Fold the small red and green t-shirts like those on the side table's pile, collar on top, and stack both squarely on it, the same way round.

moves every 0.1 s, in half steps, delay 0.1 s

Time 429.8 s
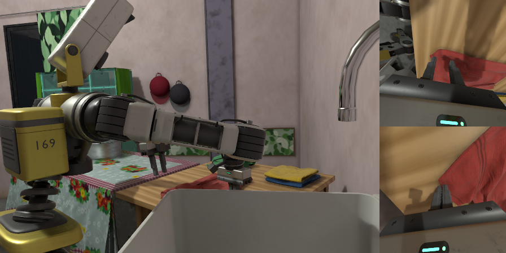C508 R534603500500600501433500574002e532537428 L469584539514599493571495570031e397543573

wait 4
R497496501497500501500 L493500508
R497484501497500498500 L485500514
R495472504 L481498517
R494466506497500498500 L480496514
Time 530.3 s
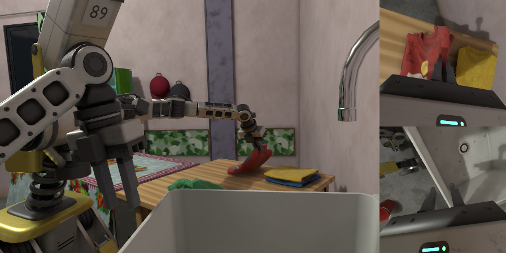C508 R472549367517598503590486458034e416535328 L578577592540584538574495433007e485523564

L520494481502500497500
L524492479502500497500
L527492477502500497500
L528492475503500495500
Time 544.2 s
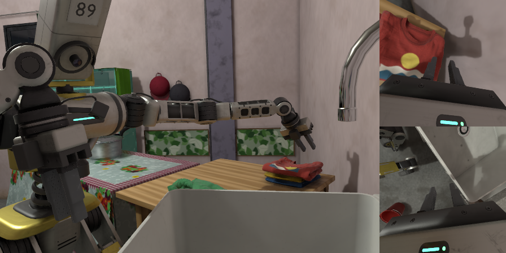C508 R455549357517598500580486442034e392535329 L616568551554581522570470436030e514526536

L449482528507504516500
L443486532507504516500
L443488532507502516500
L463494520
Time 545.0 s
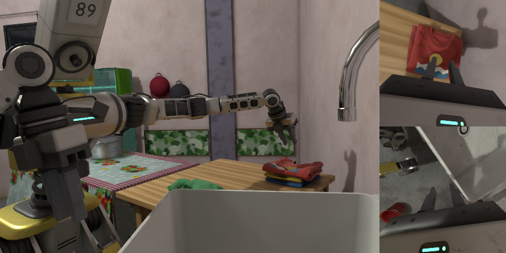C508 R455549357517598500580486442034e392535329 L601564559542587526572485432030e506522547

L479500500495488497500
L455500497491474492503
L444500498489468491500
L445502496488468493500
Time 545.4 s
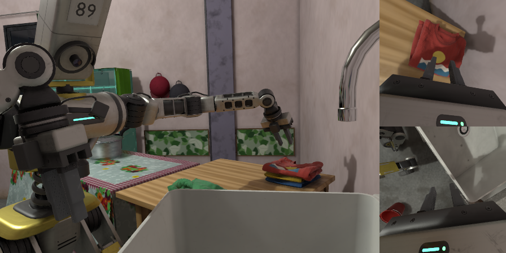C508 R455549357517598500580486442034e393535329 L595564558543586527579479442033e501521551

L446504497487468495500
L445504496487468495500
L445502496488468493500e460484525
L446502497488466493500e460486521
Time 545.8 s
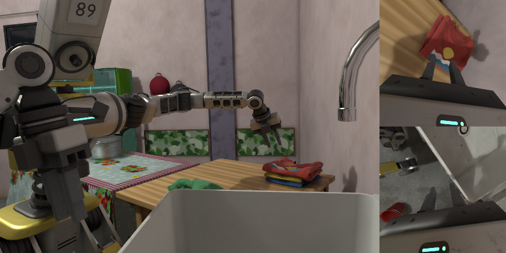C508 R455549357517598500580486442034e392535329 L583564558540587529589471465033e492515558

L446502497486466492500e461486519
L446502497488468493500
L446502497488468493500
L446502497488468493500
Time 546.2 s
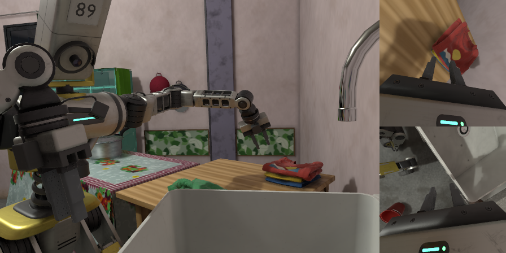C508 R455549357517598500580486442034e393535329 L571565557538587531592463491033e483512562

L445502496488468493500
L446502497488468493500
L446502497486468492500
L446502497485468494500
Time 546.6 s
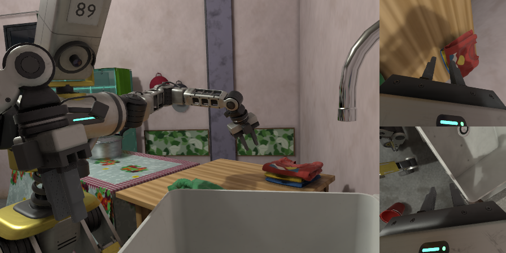C508 R455549357517598500580486442034e393535329 L559565556536588532589458516033e474509565

L446502497487468495500
L446502497488468493503e458500508
L446502497488468493500
L446502497488468493500
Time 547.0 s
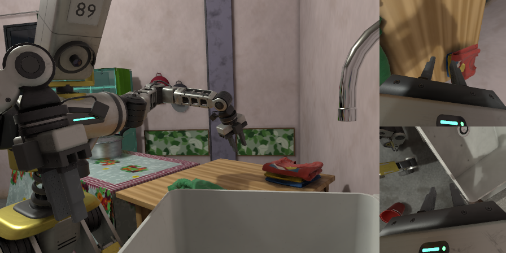C508 R455549357517598500580486442034e393535329 L547566556533589531580456541036e465507567

L445502496488468493500
L446502497488468493500
L446502497488468493500
L446502497488468493500
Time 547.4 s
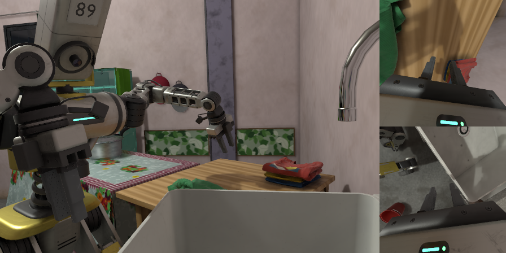C508 R455549357517598500580486442034e393535329 L536566555531590531564457563036e455506568

L446502497488468493500
L449502496490470494500
L469502498493482496500
hold
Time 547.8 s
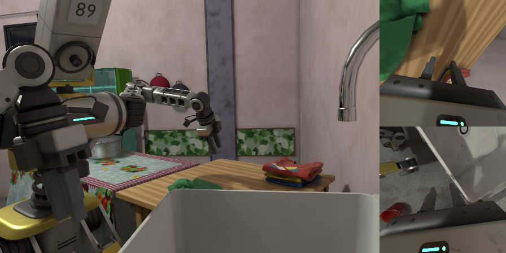C508 R455549357517598500580486442034e393535329 L525566554528591530546459579036e445505568

L500500500
L501500498499500502500
hold
hold
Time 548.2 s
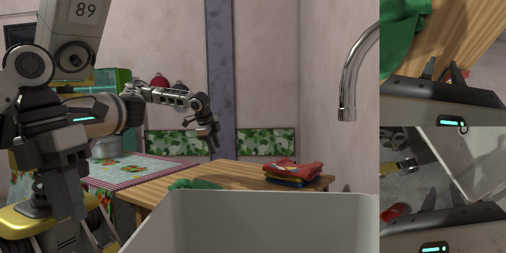C508 R455549357517598500580486442034e393535329 L524566554528591529545460580036e444505568

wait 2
L503500499 B500500501
R502500501 B500500502
B500500503
R502500501 L501500498 B500500503
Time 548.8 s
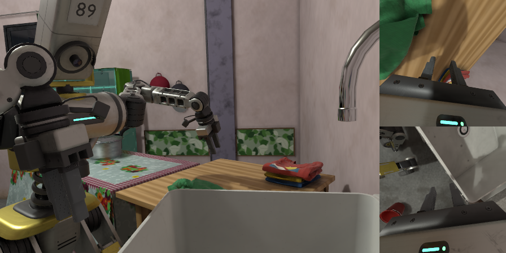C508 R455549358517598500581486443034e393535329 L524566554528591530545460580036e444505568

R502500501500498500500 L503500495500502500500 B500500504
R503500502 L506500494e505510503 B500500505
L506500494500502500500e505508503 B500500505
R502500501 L507500492 B500500506
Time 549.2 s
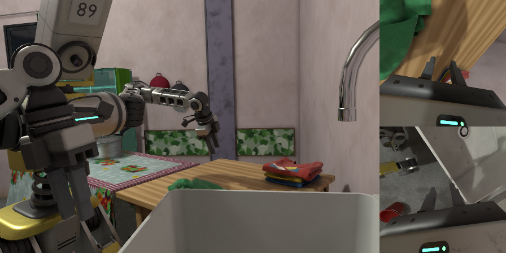C508 R457549358517598500582486444034e395535329 L524566555528591530545460580036e444506568

R502500501 L507500492500502500500 B500500507
R503500502 L508500491 B500500507
L510500490500504500500 B500500508
R503500499 L511500488 B500500509
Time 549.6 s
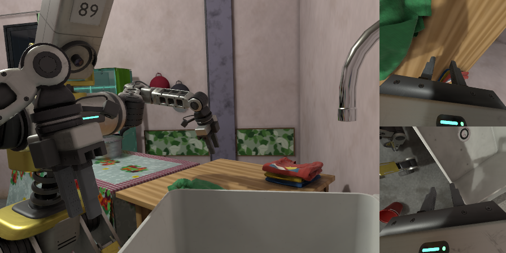C508 R459549360517598501583486446034e398535329 L523566555528591530544460580036e443506569

R503500499500498500500 L511500488500502500500 B500500510
R502500501 L511500488500504500500 B500500510
R502500501 L513500485 B500500511
R502500501 L514500483500504500500 B500500511
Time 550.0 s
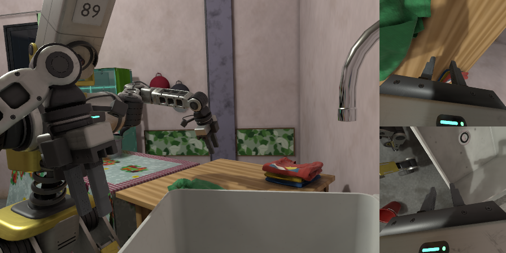C508 R463549361517598501585486449034e402535328 L523566556527591530544460580036e443506570

R502500501 L514500483500504500500 B500500512
R502500501 L514500483500504500500 B500500513
R502500501 L517500482500506500500 B500500513
R503500502 L518500480500506500500 B500500514
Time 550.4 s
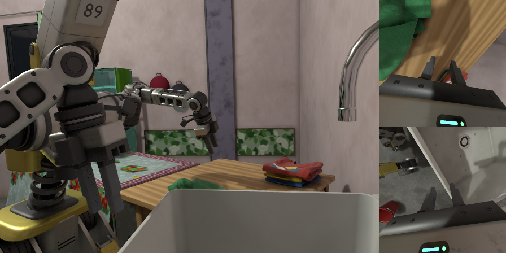C508 R467549363517598502587486453034e408535328 L522566556527591530544460581036e444507572

R502500501500498500500 L518500480500506500500 B500500515
R502500501 L519500479500506500500 B500500515
L520500477501506498500 B500500515
R502500501 L523500476500506500500 B500500516
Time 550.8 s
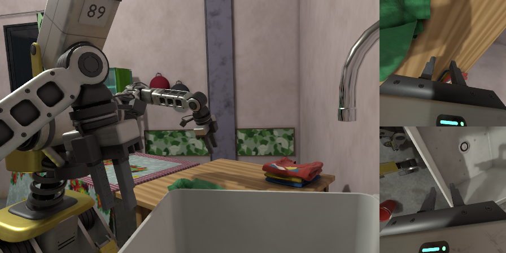C508 R471549366517599503589486457034e414535328 L522566557527591530544460581036e444507574

R501500503 L523500476500506500500e531514502 B500500517
R502500504 L523500476500506500500 B500500518
L522500474500506500500 B500500518
R502500501 L523500472500506500500 B500500518
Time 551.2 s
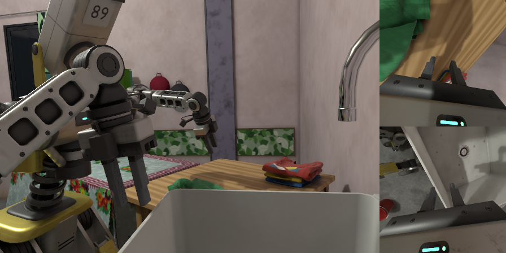C508 R476549370517598504591486462034e421535329 L522566557527591531543460581036e444510576

L526500471500508500500 B500500519
R502500501500498500500 L528500472500508500500 B500500520
L528500472500508500500 B500500520
R502500501 L527500469500508500500 B500500520
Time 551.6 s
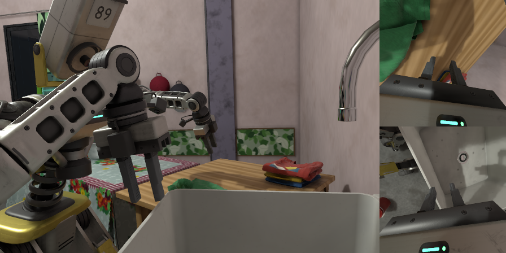C508 R481549374517599505594486468034e429535330 L521566558527591531543460581036e445511578

L527500469500508500500 B500500521
L530500469500508500500 B500500521
R502500501 L530500469500508500500 B500500521
L531500467500508500500 B500500522
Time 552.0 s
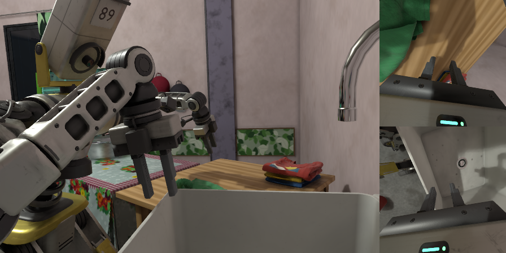C508 R486549379516599506596486474034e437535331 L521566558527591531543460581036e445513579

L531500467498508499500 B500500523
L531500467498510499500 B500500523
L532500465500510500500 B500500523
R502500501 L533500463500510500500 B500500523
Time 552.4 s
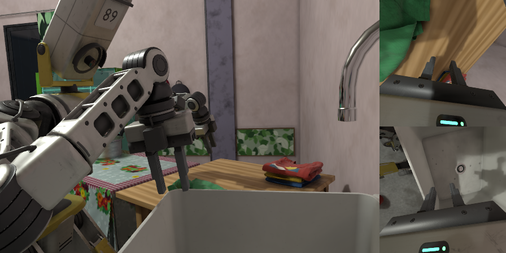C508 R492549384516599507597486481034e445535333 L521566558527591530543460581036e446516581

L533500463500508500500 B500500523
L532500465501508498500 B500500524
R499500502500498500500 L534500464501510498500 B500500524
L534500464500510500500 B500500524
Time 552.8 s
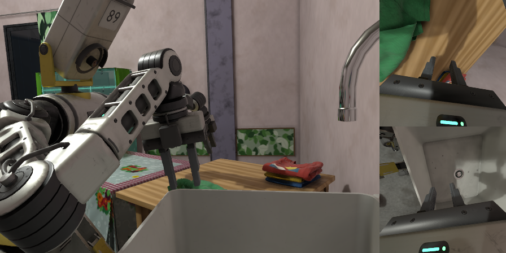C508 R497549390515599508598486488034e454535336 L521566558527591531542460581036e446519582

R502500501 L535500463500510500500 B500500524
R502500501 L534500462500510500500 B500500525
L534500462500510500500 B500500525
L535500463500510500500 B500500525
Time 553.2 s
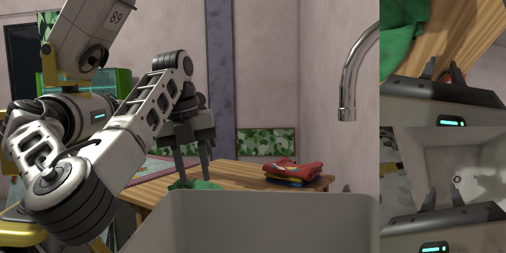C508 R501549397514599509599486496034e463535340 L520566558527591531542460581036e446522582

L535500463500510500500 B500500525
L535500460500510500500 B500500525
L536500461500510500500 B500500526
L536500461500510500500 B500500526
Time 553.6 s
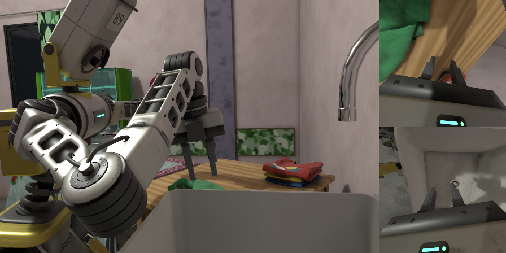C508 R505549404514599510599486504034e472535344 L520566558527591531543460581036e446525581

L536500461500510500500 B500500525
L536500461500510500500e539500485 B500500525
L536500461500510500500 B500500526
L536500461498510499500 B500500526
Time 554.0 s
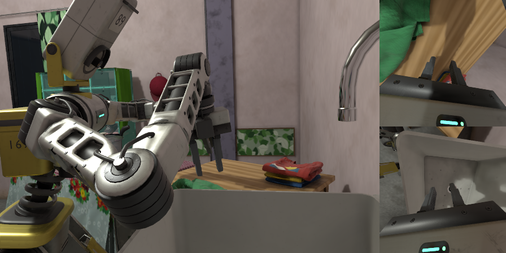C508 R509549412513599511598486511034e480535349 L520566558526591531542460581036e446526580

L536500461500512500500 B500500525
L536498461501512498500 B500500525
L535500460501510498500 B500500525
L536500461500510500500 B500500526
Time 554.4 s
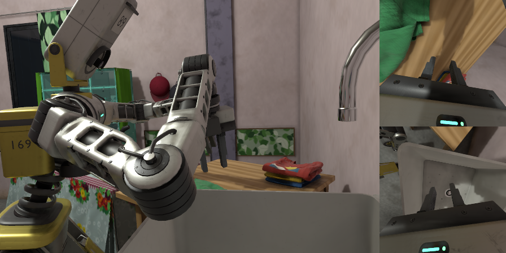C508 R512549419512599512597486519034e488535355 L521566558527591531543460581036e445527579

L536500461500510500500 B500500525
L536500461500510500500 B500500525
L535500460500510500500 B500500525
L535500460500510500500 B500500525
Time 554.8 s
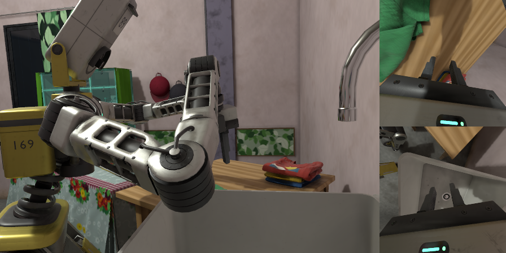C508 R515549427511599513595486526034e496535361 L521566558527591531543460581036e444528577

L535500463500510500500 B500500524
L535500463498510499500 B500500524
L535500463498510499500 B500500524
L535500463500510500500 B500500524
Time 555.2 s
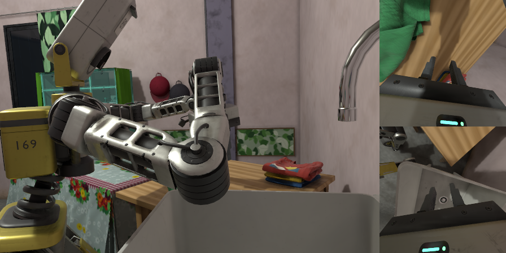C508 R517549435510599514593486533034e503535367 L521566558527591530543461581036e443529575

L534500462501510498500 B500500524
R501500498 L534500462501510498500 B500500523
R499500497 L533500463500510500500 B500500523
L533500463500510500500 B500500522
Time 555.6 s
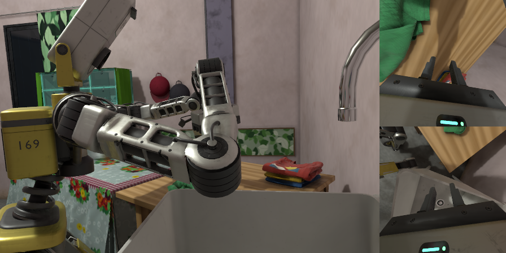C508 R518549442509599515591486540034e509535374 L521566558527591531543460581036e442529573

L532500465500508500500e530490480 B500500522
L532500465500508500500e531492479 B500500522
L532498465500510500500 B500500522
R501500498500502500500 L532500465500510500500 B500500521
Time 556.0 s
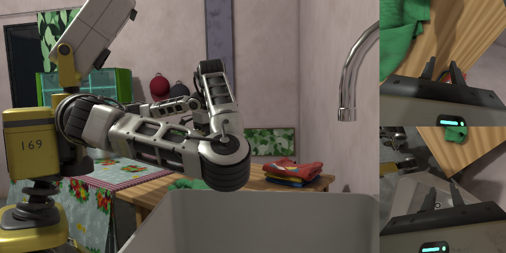C508 R518549449508599515588486546034e514535381 L521566558527591531543460581036e441528570

L531500467500508500500 B500500521
R499500497 L531500467500508500500 B500500520
L530500469500508500500 B500500520
L530500469500508500500 B500500519
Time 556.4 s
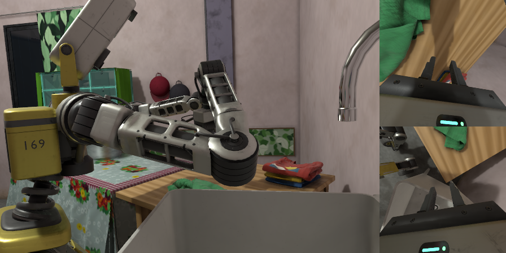C508 R518549456507599516585486551034e518535387 L522566557527591531543460581036e440528567

R501500498 L527500469500508500500 B500500519
L527500469500508500500 B500500518
L527500469499508497500 B500500518
R499500497 L526500471499508497500 B500500517
